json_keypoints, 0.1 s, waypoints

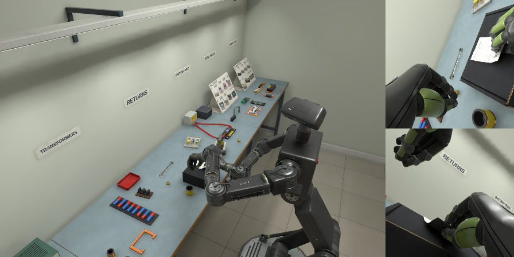R 543 -14 101, 84 1 -54, 54 -4 84, 0, tips 15 41 124, 21 53 125, 3 53 127, -12 52 121, -27 50 109. L 554 124 170, 23 22 -95, -85 52 -9, 0, tips 15 -44 124, 21 -55 125, 4 -50 126, -12 -51 122, -28 -53 109. Base. Camera -27 1205 1185, 41 -75 -52, -88 -47 -1
{"right": {"points": [441.9, -14.5, 166.3, 537.3, -13.3, 92.8, 548.1, -14.1, 109.6], "thumb": [15.1, 41.2, 124.4], "index": [20.8, 52.7, 124.7], "middle": [3.4, 53.1, 126.5], "ring": [-12.0, 52.4, 121.2], "little": [-26.9, 50.4, 109.2]}, "left": {"points": [526.1, 98.0, 283.6, 545.1, 129.3, 168.9, 562.1, 118.9, 170.6], "thumb": [15.0, -43.9, 124.4], "index": [20.7, -54.6, 125.4], "middle": [3.6, -50.4, 125.8], "ring": [-12.4, -51.2, 121.8], "little": [-28.0, -52.6, 108.8]}, "base": [0.0, 0.0, 0.000]}

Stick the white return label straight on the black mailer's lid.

{"right": {"points": [445.1, -14.1, 166.3, 538.2, -13.3, 89.9, 550.0, -14.0, 107.1], "thumb": [14.8, 47.2, 122.5], "index": [20.3, 48.5, 123.7], "middle": [3.6, 50.7, 125.5], "ring": [-12.0, 52.2, 121.2], "little": [-27.9, 49.8, 108.9]}, "left": {"points": [525.2, 99.5, 283.9, 544.4, 129.8, 168.9, 562.3, 118.8, 171.0], "thumb": [14.9, -48.4, 122.9], "index": [21.2, -51.2, 125.4], "middle": [3.8, -48.8, 125.2], "ring": [-12.1, -50.4, 121.7], "little": [-27.9, -52.5, 108.7]}, "base": [0.0, 0.6, 0.000]}
